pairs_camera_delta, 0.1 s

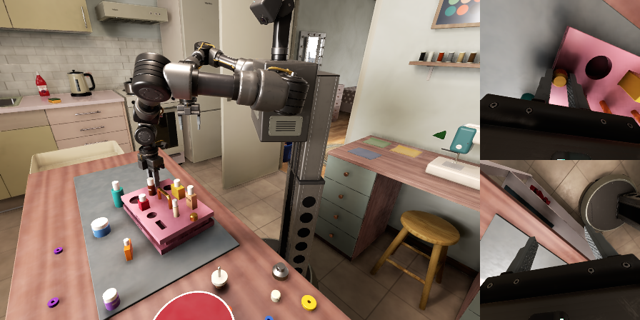R -265 -174 1223, -2 90 43, 100 -1 5, 80. L -350 90 939, -1 90 43, 78 28 -56, 25. Base. Camera 1413, 2 -90 -43

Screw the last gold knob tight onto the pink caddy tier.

R: position x=+0 y=+0 z=+0 | L: position x=+0 y=+0 z=+0 rotation rx=-0.3 ry=+23.9 rz=+11.4 grip=-10 | base forward=+0 left=+0 turn_left=+0.0
